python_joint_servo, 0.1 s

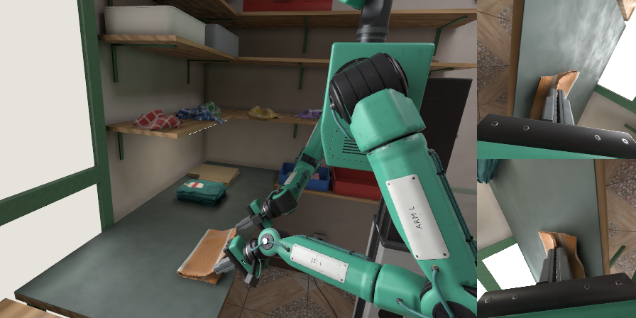R joints 17 27 -84 110 -31 -77 2, 393 -37 853, 77 8 -64, -64 5 -77, 3. L joints -31 19 -19 119 -22 -39 -46, 378 210 853, 76 -4 -65, 65 10 76, 2. Torso joints 824. Base. Camera 145 830 1387, 28 -92 -28, -95 -31 5
right.servo_j([0.300, 0.478, -1.469, 1.928, -0.536, -1.343, 0.037])
right.gripper.move(0.003)
left.servo_j([-0.549, 0.331, -0.329, 2.084, -0.381, -0.684, -0.795])
left.gripper.move(0.002)
torso.move(0.824)
base.move(0.000, 0.000, 0.000)

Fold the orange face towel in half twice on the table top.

right.servo_j([0.284, 0.479, -1.475, 1.899, -0.561, -1.316, 0.066])
right.gripper.move(0.004)
left.servo_j([-0.559, 0.319, -0.327, 2.055, -0.400, -0.649, -0.783])
left.gripper.move(0.003)
